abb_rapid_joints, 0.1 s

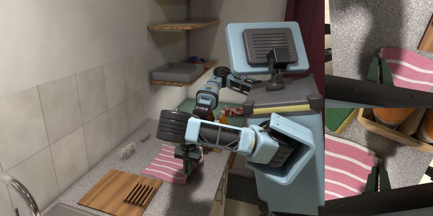R joints 116 27 -112 120 87 -77 150, 373 -113 982, 8 -12 -99, -85 -53 0, 5. L joints 124 31 -123 124 -88 62 -2, 355 131 972, 1 0 -100, 100 1 1, 5. Torso joints 494. Base. Camera 43 1053 1659, 39 -85 -36, -91 -41 -2
T_ROB_R: MoveAbsJ [115.7,26.9,-112.3,119.8,87.1,-77.1,149.8], vmax, fine, tool0;
T_ROB_R: g_MoveTo 5.3;
T_ROB_L: MoveAbsJ [123.6,30.7,-123.4,123.9,-87.9,62.0,-1.9], vmax, fine, tool0;
T_ROB_L: g_MoveTo 5.3;
Set_torso [493.8];
Set_base [0.0,0.0,0.0];

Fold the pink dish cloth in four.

T_ROB_R: MoveAbsJ [116.5,27.3,-110.7,116.3,90.0,-78.2,148.0], vmax, fine, tool0;
T_ROB_R: g_MoveTo 6.5;
T_ROB_L: MoveAbsJ [124.6,31.1,-122.1,121.5,-84.9,63.5,-5.4], vmax, fine, tool0;
T_ROB_L: g_MoveTo 6.5;
Set_base [0.0,-0.2,0.0];
